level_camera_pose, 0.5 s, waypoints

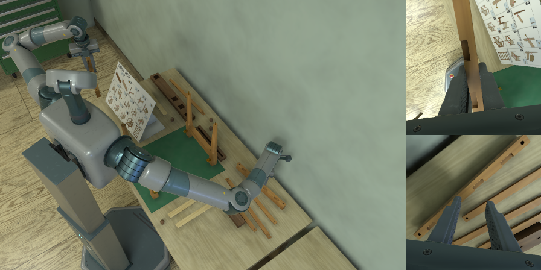R 346 1556 886, 0 100 -1, -15 -1 -99, 42. L -541 1201 1302, 0 100 0, 94 0 35, 20. Base. Camera 2448, 1 80 60, 100 -2 0
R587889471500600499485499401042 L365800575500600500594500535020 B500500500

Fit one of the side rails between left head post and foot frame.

R586892473500600499470499404042 L376800569501600500597499525001
